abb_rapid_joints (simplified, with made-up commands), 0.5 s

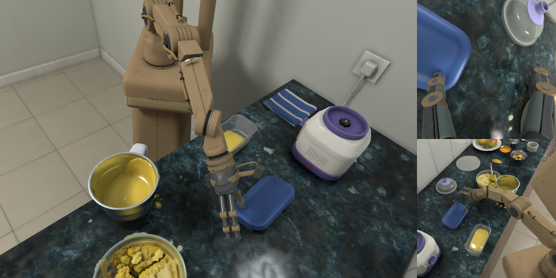R joints -22 73 44 20 24 6, 588 258 65, 58 41 -71, 82 -31 49, 106, tips 0 -64 122, 10 63 123, -10 62 123. Torso joints 528. Camera 848 130 614, -66 7 -75, -3 99 13
MoveAbsJ [-22.4,73.3,43.6,20.2,24.1,6.2], v10, fine, tool0;
g_MoveTo 105.9;
Set_thumb [0.0,-64.2,122.2];
Set_index [9.7,62.9,123.4];
Set_middle [-9.7,62.4,123.0];
Set_torso [527.6];

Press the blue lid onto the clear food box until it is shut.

MoveAbsJ [-14.5,70.6,46.2,21.7,33.4,-9.1], v150, fine, tool0;
Set_thumb [0.0,-63.8,122.4];
Set_middle [-9.7,63.2,123.3];
